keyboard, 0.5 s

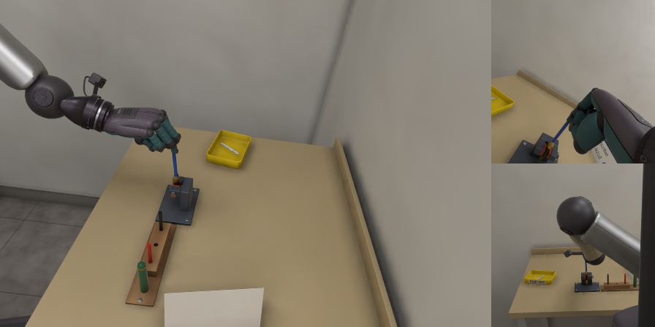R -104 417 565, 57 82 6, 82 -56 -7, 0, tips 21 44 80, 17 48 125, 6 44 74, -10 40 66, -22 39 59. Camera 582, 7 61 79, 99 -12 0

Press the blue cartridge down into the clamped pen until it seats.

> d2 f3
